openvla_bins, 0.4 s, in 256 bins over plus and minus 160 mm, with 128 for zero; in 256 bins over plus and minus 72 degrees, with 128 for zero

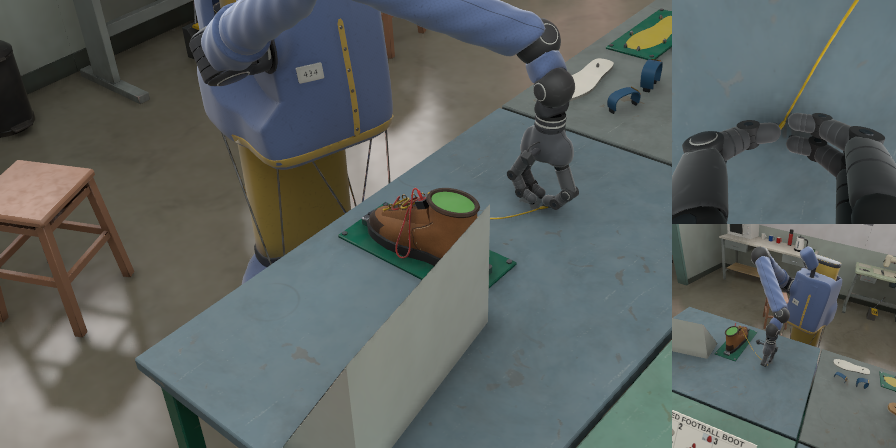R 427 -47 1846, 4 81 58, -68 -40 61, 7, tips 0 -16 159, 15 14 160, -15 14 160. Base. Camera 1911, -9 -80 -59

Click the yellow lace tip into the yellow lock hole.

123 140 133 128 127 127 12 128 128 128 128 128 128 128 128 128 128 128 128
